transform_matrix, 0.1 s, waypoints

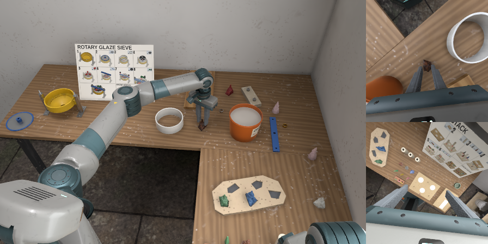R 484 -244 399, 0 0 -100, -8 -100 0, 128. L 690 581 50, 0 0 -100, -51 86 0, 29. Base. Camera 230 -306 1096, 26 64 -72, 91 -41 -3
right matrix: 0.996 -0.084 -0.002 0.484 -0.084 -0.996 -0.004 -0.244 -0.002 0.004 -1.000 0.399; gripper: 0.128
left matrix: -0.862 -0.507 0.001 0.690 -0.507 0.862 0.001 0.581 -0.002 0.000 -1.000 0.050; gripper: 0.029
base: 0.000 0.000 0.000

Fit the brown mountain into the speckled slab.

right matrix: 0.996 -0.084 -0.002 0.484 -0.084 -0.996 -0.004 -0.244 -0.002 0.005 -1.000 0.399
left matrix: -0.866 -0.500 0.001 0.690 -0.500 0.866 -0.005 0.581 0.002 -0.005 -1.000 0.051; gripper: 0.009
